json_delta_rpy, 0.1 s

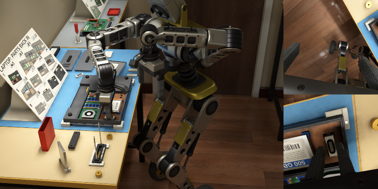R 451 89 56, 0 0 -100, 66 75 0, 23. L 381 302 270, 0 0 -100, 0 -100 0, 110. Base. Camera 1093 1319 1054, -46 -70 -55, -82 57 -3

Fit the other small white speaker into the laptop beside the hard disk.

{"right": {"position": {"x": -2.8, "y": -21.7, "z": 7.4}, "rotation": {"roll": 0.1, "pitch": -0.2, "yaw": 2.3}, "grip": 0.29}}
